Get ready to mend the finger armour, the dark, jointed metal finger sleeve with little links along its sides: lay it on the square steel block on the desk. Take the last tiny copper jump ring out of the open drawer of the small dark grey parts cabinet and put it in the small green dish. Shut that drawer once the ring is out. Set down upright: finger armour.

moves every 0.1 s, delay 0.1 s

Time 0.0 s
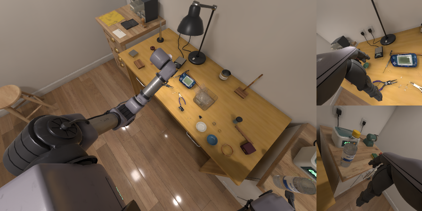C564 R620648210512599507595490471096t515488623i526605624m505606625r484606622l460602603e534652181 L513648385508600505480507402096t515512623i526395624m505394625r484394622l460398603e457641304

hold
B499500495
B496498482
B493497465
B490496448
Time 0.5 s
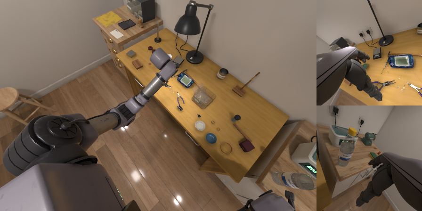C564 R622646208512599507595490469096t515488623i526605624m505606625r484606622l460602603e537650181 L518646384508599505479507403096t515512623i526395624m505394625r484394622l460398603e459639304

B488496439
B487495434
B487495433
B488495441
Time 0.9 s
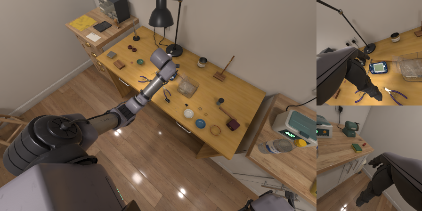C565 R619645204512599507594490467096t515488623i526605624m505606625r484606622l460602603e534648179 L519645382508600505477507403096t515512623i526395624m505394625r484394622l460398603e457638304

B490496452
B494498467
B497499484
hold
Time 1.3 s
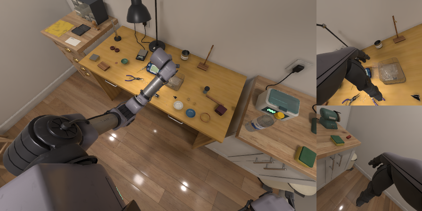C565 R619647206512599507595490470096t515488623i526605624m505606625r484606622l460602603e534651178 L515648381508600505479507403096t515512623i526395624m505394625r484394622l460398603e458640302

hold
hold
hold
hold
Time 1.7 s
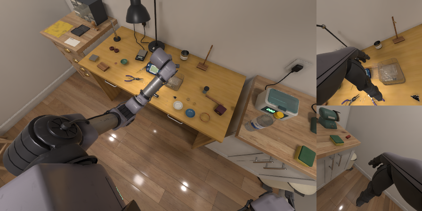C565 R619647207512599507595490470096t515488623i526605624m505606625r484606622l460602603e534651178 L514647382508599505479507402096t515512623i526395624m505394625r484394622l460398603e457640302

hold
Lm500504500
Lm500524497r501516501l501505502
Lm500550480r504544492l506528506
Li500501500m500554456r505561465l512556490
Lm500532457r503546448l511556461
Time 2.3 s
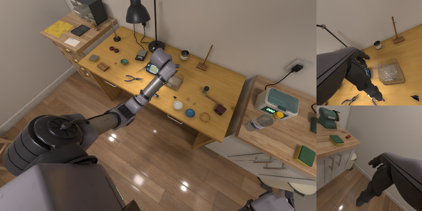C565 R619647207512599507595490470096t515488623i526605624m505606625r484606622l460602603e534651178 L514647382508599505479507402082t515512623i526395624m505435613r487428618l465418609e457640302

Lm500511475l505530454
Li500499500r500503481l501506472
Lm500501495r500499492l500499489
Lt500499500i499505501l500500495
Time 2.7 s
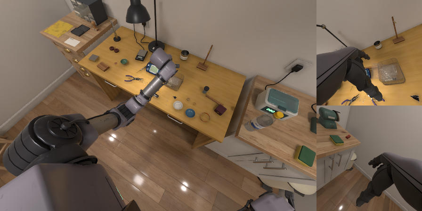C565 R619647207512599507595490470096t515488623i526605624m505606625r484606622l460602603e534651178 L514647382508599505479507402072t515512623i526395624m505456578r489461569l473462564e457640302

L499504497501501502500t500496501i499509501l500500497
L498510493502502505500t500493501i499511500
L497518488504502509500t500491501i499510500
L496523485506503511500t500490500i499510500
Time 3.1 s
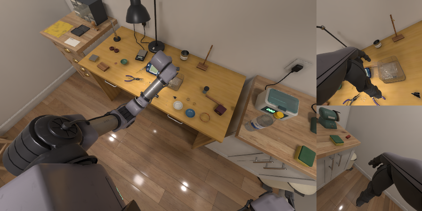C565 R619647207512599507595490470096t515488623i526605624m505606625r484606622l460602603e534651178 L513650380504600508477508403060t515506624i525406625m505456574r489460566l473462560e458642300

L495527481506504513500t500489500i499510500
L493530479507505515500t500489500i499510500
L494532479507505516500t500489500i499510500
L494533478507504516500t500489500i500505500
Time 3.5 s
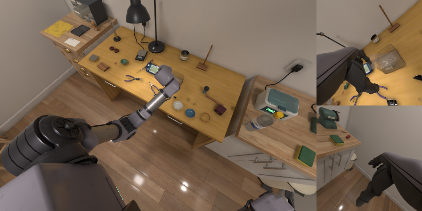C565 R619647207512599507595490470096t515488623i526605624m505606625r484606622l460602603e534651178 L510662372484597518469512406040t515493624i524419626m505456574r489460566l473462560e459647287

L494533478508504516500t500489500i500505500
L493533479508505515500t499500500
L493530480507505514500t501489498i499516497m500500498r500500498l500500498
L494527482506504513500t500501500i500501500m500500501r500500501l500500499
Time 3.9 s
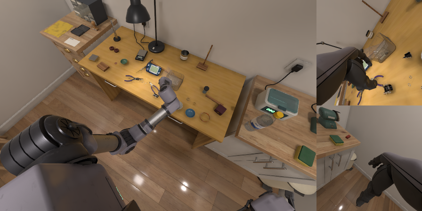C565 R619647207512599507595490470096t515488623i526605624m505606625r484606622l460602603e534651178 L507676364464588530460514410028t515484624i523426625m505456574r489460566l473462560e459651272

L496522486505503511500t500498500i500498500m500500501r500500501l500500501
L497516490503502508500l500500501
L498509494502501504500
hold
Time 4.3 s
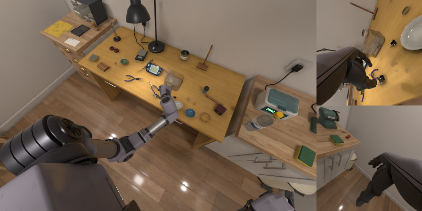C565 R619647207512599507595490470096t515488623i526605624m505606625r484606622l460602603e534651178 L505684358453580537454514412024t515481624i523427625m505456574r489460566l473462560e458652264

hold
L500500501
hold
L496504502
L491508505
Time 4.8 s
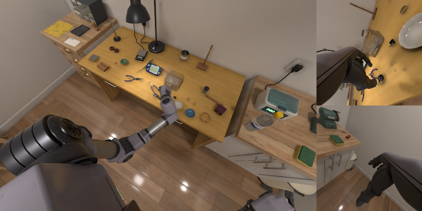C565 R619647207512599507595490470096t515488623i526605624m505606625r484606622l460602603e534651178 L505684358453580538454514412024t515481624i523427625m505456574r489460566l473462560e458653263

L488513507
L488515508499501500500
L491515506
L494514503
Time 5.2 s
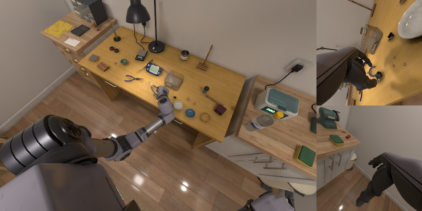C565 R619647207512599507595490470096t515488623i526605624m505606625r484606622l460602603e534651178 L500689361453580538453514413024t515481624i523427625m505456574r489460566l473462560e453653265

L498513501
L500512500
L500508500
hold
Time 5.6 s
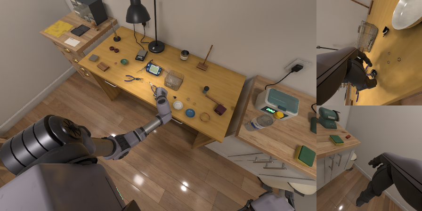C565 R619647207512599507595490470096t515488623i526605624m505606625r484606622l460602603e534651178 L499695362453580537453513413024t515481624i523427625m505456574r489460566l473462560e452653266

hold
L500500500i500499501
L500499500t500496500i500503500
Lt500495500i500504500
Li500505500
Lt500497500i500504500
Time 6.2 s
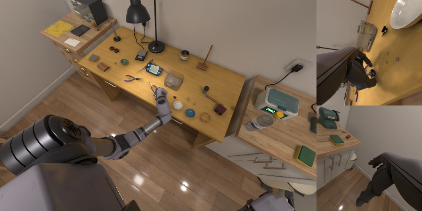C565 R619647207512599507595490470096t515488623i526605624m505606625r484606622l460602603e534651178 L499695362453580537453513413020t515478624i523429625m505456574r489460566l473462560e452653266

Lt500497500i500504500
Lt500497500i500504500
Lt500497500i500504500
Lt500496500i500504500
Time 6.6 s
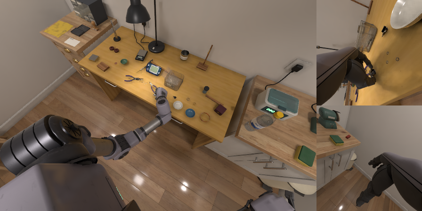C565 R619647207512599507595490470096t515488623i526605624m505606625r484606622l460602603e534651178 L499695362453580538453513413014t515474624i522434625m505456574r489460566l473462560e452653266

Li500504500
Lt500496500i500504500
Lt500498499i500502499
Lt501494499i500506498m500500497r500500497l500500498
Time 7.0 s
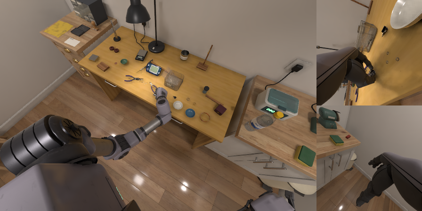C565 R619647207512599507595490470096t515488623i526605624m505606625r484606622l460602603e534651178 L499695362453580538453513413009t515471624i522438626m505456574r489460566l473462560e452653266

hold
Lt501494498i500506498m500500497r500500497l500500497
Lt501495499i500505499m500500497r500500497
Lm500500497r500500497l500500498
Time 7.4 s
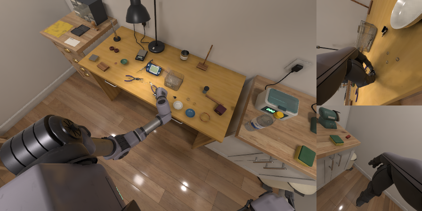C565 R619647207512599507595490470096t515488623i526605624m505606625r484606622l460602603e534651178 L499695362453580538453513413007t515470624i522439625m505456571r489460563l473462557e452653266

L500499500m500500497r500500497l500500498
L500492500m500500497r500499498l500499498
L500484500
L500477498500501500500
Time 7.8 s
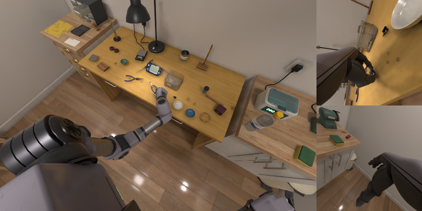C565 R619647207512599507595490470096t515488623i526605624m505606625r484606622l460602603e534651178 L499694362453580538453513413007t515470624i522439625m505456567r489459560l473462555e452653266

L501475495500503500500
L502478490500508500500
L503482486500513500500
L503485482500516500500
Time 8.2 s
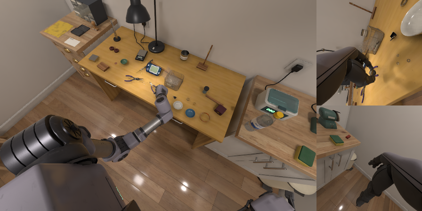C565 R620647207512599507595490470096t515488623i526605624m505606625r484606622l460602603e534651178 L499684359456580540448514416007t515470624i522439625m505456566r488459559l473461554e451654263

L504485480501518500500t501494498i500506498r500499499l500499499
L504485479501518500500t501492498i500508498m500499499
L504485479500518500500t501494499i500506498
L504485481500517499500t501493499i499507498m500500499r500500499l500500499
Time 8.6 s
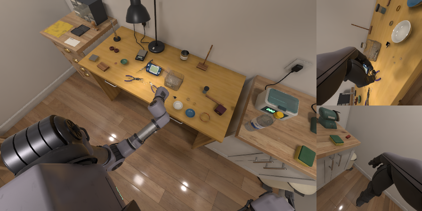C565 R619647207512599507595490470096t515488623i526605624m505606625r484606622l460602603e534651178 L501678351467580551428514432007t515469624i522440625m505456566r488458558l472461553e445654253

L504485481500517499500t501494499i499506498
L503488484500514500500i499505499
L502491489500510500500
L501495494500506500500r500500501
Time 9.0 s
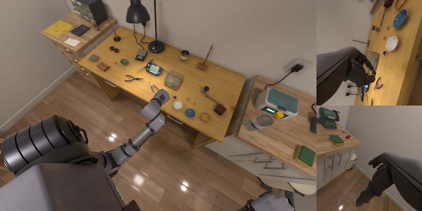C565 R619647207512599507595490470096t515488623i526605624m505606625r484606622l460602603e534651178 L503671344481580557414515451007t514470624i522440626m505456565r488458558l472461552e442654246

Lt501495499l500500501
Lm500500501
hold
hold
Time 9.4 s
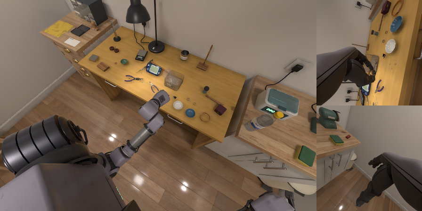C565 R619647207512599507595490470096t515488623i526605624m505606625r484606622l460602603e534651178 L504670342484580558412515456007t514470624i522439626m505456565r488458558l472461553e441653245

B500501500
B499505500
B498512501
B496519501
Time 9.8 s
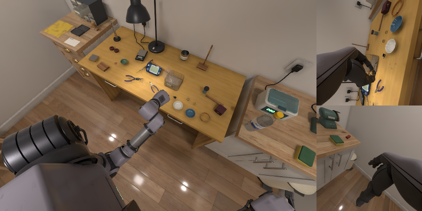C565 R619647207512599507595490470096t515488623i526605624m505606625r484606622l460602603e533651178 L504670342484580558412515455007t514470624i522439626m505456566r488458558l472461553e441653245

B495526501
B494532502
B493538502
B491544502
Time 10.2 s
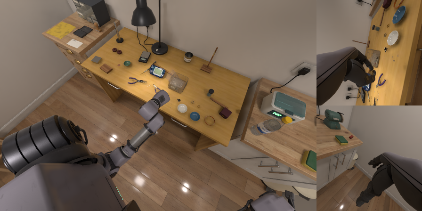C565 R619643205512599507595490470096t515488623i526605624m505606625r484606622l460602603e533647176 L503666340484580558412515455007t514470624i522439626m505456566r488458558l472461553e440649242

B490550502
B489554503
B489558503
B488562503
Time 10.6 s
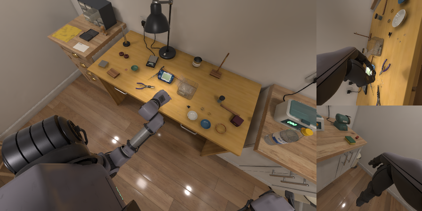C565 R617648210512599507595490469096t515488623i526605624m505606625r484606622l460602603e532652181 L503671346484580558411515456007t514470624i522439626m505456566r488458558l472461553e439654249

B487565503
B486568503
B487569503
B486572503
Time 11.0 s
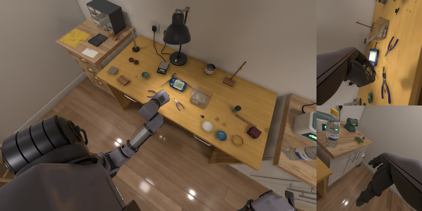C564 R615648210512599507595490471096t515488623i526605624m505606625r484606622l460602603e530651180 L498670344483580558412515454007t514470624i522439626m505456566r488458558l472461553e436654246

B486573503
B486572504
B486572504
B486572503
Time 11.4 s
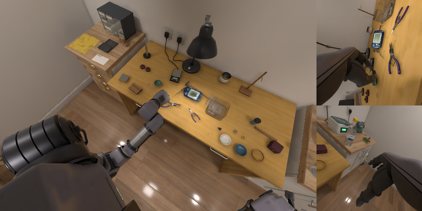C565 R614644211512599507595490471096t515488623i526605624m505606625r484606622l460602603e529648181 L497667345483580558412515455007t514470624i522440626m505456566r488458558l472461553e435650247

B486569503
B486567503
B487564503
Lt502494499i499506498 B488561503
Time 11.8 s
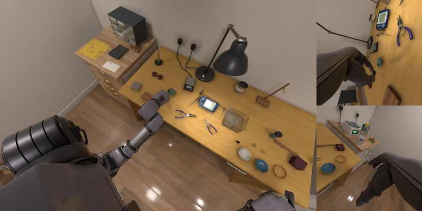C564 R617646212512599507595490470096t515488623i526605624m505606625r484606622l460602603e532650183 L502669347484580558412515455007t514470624i522440626m505456566r488458558l472461553e439652250

B490555503
B490551502
B491546502
B492542502
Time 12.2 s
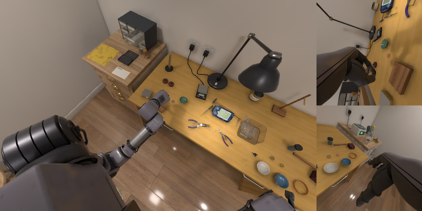C564 R620647212512599507595490469096t515488623i526605624m505606625r484606622l460602603e534650183 L505669348484580558411515456007t515470625i522440626m505456566r488458558l472461553e442653250

B493535502
B494529501
B495523501
B497517501
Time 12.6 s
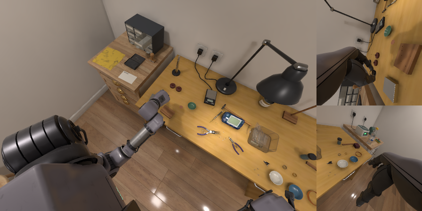C565 R624649211512599507595490471096t515488623i526605624m505606625r484606622l460602603e539653181 L507672345483580558412515454007t515470625i522440626m505456566r488458558l472461553e445655247

B498510501
hold
hold
hold
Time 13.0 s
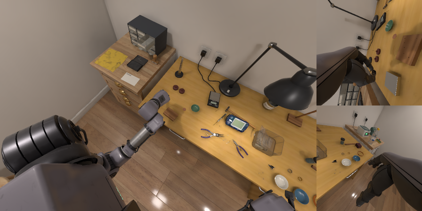C565 R617645208512599507594490469096t515488623i526605624m505606625r484606622l460602603e532648180 L504667344485580558411515457007t515470625i522440626m505456566r488458558l472461553e439651248

hold
hold
hold
L497504502500503500500
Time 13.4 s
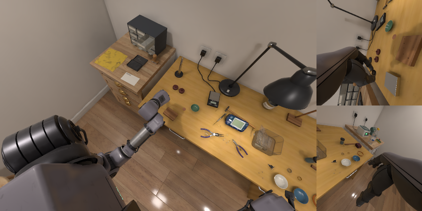C564 R623647210512599507595490471096t515488623i526605624m505606625r484606622l460602603e537650180 L506670344483580558412515455007t515470625i522440626m505456566r488458558l472461553e444653246

L492509505500506500500
L487513508500510500500
L486517509500512500500
L489521507500509501500
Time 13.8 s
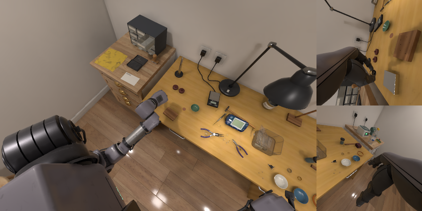C564 R623647210512599507595490471096t515488623i526605624m505606625r484606622l460602603e537650180 L503673346488580559409515462007t515470625i522440626m505456566r488458558l472461553e435653251

L493524505500506500500
L498520502
L499514500
L500510500
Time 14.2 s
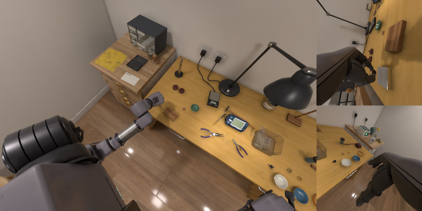C564 R623647210512599507595490471096t515488623i526605624m505606625r484606622l460602603e537650180 L500682348494580560405514471007t515470625i522440626m505456566r488458558l472461553e425652256

L500510500
L500509500
L500509500
L500508500
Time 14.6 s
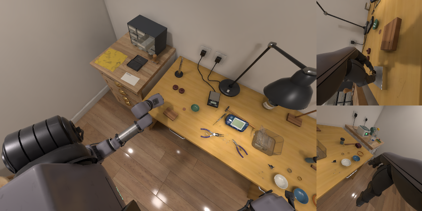C564 R623647210512599507595490471096t515488623i526605624m505606625r484606622l460602603e537650180 L500686348494580560405514471007t515470625i522440626m505456566r488458558l472461553e425652255

L500508500
hold
L500502500
hold
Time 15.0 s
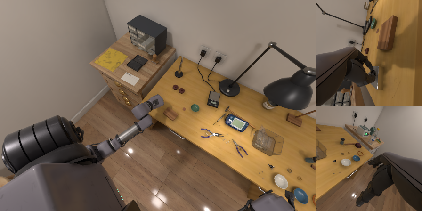C564 R623647210512599507595490471096t515488623i526605624m505606625r484606622l460602603e537650180 L500689348494580560405515471007t515470625i522440626m505456566r488458558l472461553e425652255

hold
hold
hold
hold
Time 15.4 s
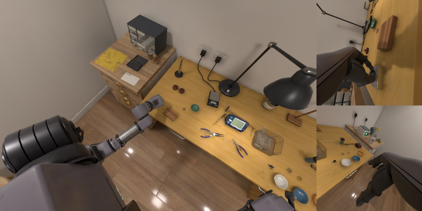C564 R623647210512599507595490471096t515488623i526605624m505606625r484606622l460602603e537650180 L500690348494580560405515471007t515470625i522440626m505456566r488458558l472461553e425652255

hold
hold
hold
hold
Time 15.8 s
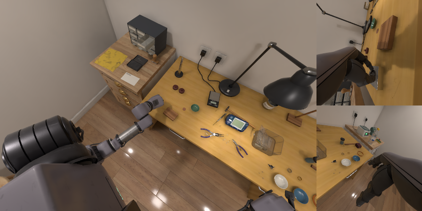C564 R623647210512599507595490471096t515488623i526605624m505606625r484606622l460602603e537650180 L500690348494580560405514471007t515470625i522440626m505456566r488458558l472461553e425652255

Lt500496499i500503499
Lt500499500i500501500
Lt500501500i500499500
hold
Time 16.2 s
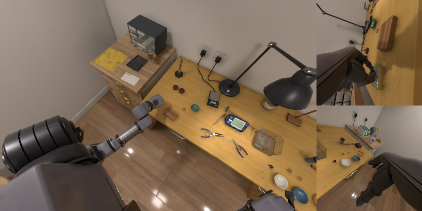C564 R623647210512599507595490471096t515488623i526605624m505606625r484606622l460602603e537650180 L500690348494580560405514471008t515470625i522439626m505456566r488458558l472461553e425652255

Lt500501500i500499500
Lt500501500
Lt500504500i500497500
Lt501506500i501493500m500500503r500501503l500501502
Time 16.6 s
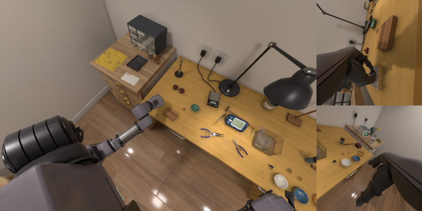C564 R623647210512599507595490471096t515488623i526605624m505606625r484606622l460602603e537650180 L500690348494580560405514471010t515472625i522438626m505456566r488458558l472461553e425652255

Lt501508500i501490500m500501505r500501505l500501504
Lm500500506r500501505l500501504
Lr500501504l500501504
Lm500500503
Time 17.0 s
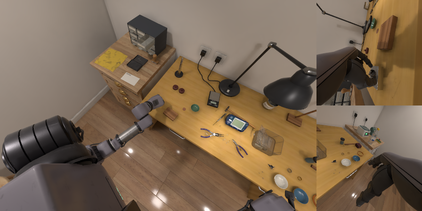C564 R623647210512599507595490471096t515488623i526605624m505606625r484606622l460602603e537650180 L500690348494580560405514471022t515479625i523428626m505457571r489459563l473462557e425652255

hold
Lr500500501
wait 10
L501491497
L501481495
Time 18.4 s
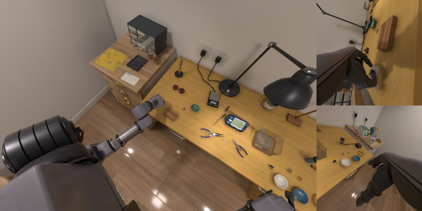C564 R623647210512599507595490471096t515488623i526605624m505606625r484606622l460602603e537650180 L500690348494580560405514471024t515480625i523427626m505457574r489460566l473462559e425652255

L502468494499500500500
L502459496498501500500
L504451503495502499500
L506448511493504498500
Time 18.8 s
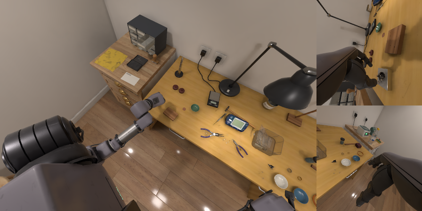C564 R623647210512599507595490471096t515488623i526605624m505606625r484606622l460602603e537650180 L501677346494581559405514472024t515480625i523427626m505457574r489460566l473462559e426652255

L507447518491505498500
L507448520490505498500
L507449520490505498500
L508448521489505497500
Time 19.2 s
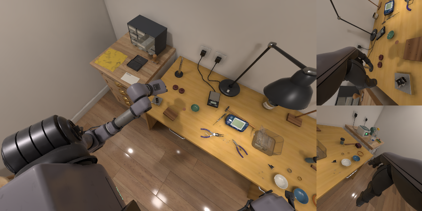C564 R623647210512599507595490471096t515488623i526605624m505606625r484606622l460602603e537650180 L504656352500587549404514476024t516480625i523427626m505457574r489460566l473462559e422649279

L509449523489506497500
L510452524488507497500
L511463525485507496500
L512472526483508496500
